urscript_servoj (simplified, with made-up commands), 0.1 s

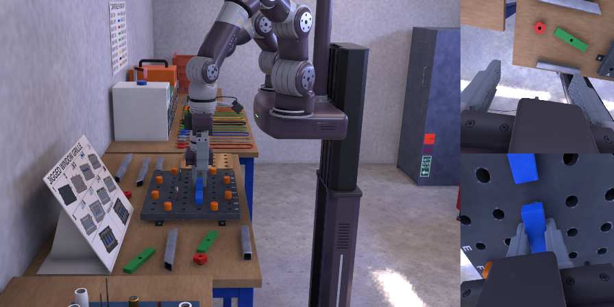R joints -28 33 67 70 0 10 -62, 339 -38 62, 0 0 -100, 100 0 0, 23. L joints 43 7 41 93 0 39 -43, 322 434 301, 0 0 -100, 0 -100 0, 94. Torso joints 873. Base. Camera 309 1671 692, -4 -96 -29, -100 4 2
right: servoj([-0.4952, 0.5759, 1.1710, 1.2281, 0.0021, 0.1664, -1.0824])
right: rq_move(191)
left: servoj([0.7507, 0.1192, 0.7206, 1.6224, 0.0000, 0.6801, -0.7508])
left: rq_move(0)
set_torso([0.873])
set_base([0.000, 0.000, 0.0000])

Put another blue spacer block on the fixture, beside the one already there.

right: servoj([-0.4962, 0.5985, 1.1702, 1.2130, 0.0009, 0.1579, -1.0805])
right: rq_move(254)
set_base([0.000, 0.000, 0.0003])
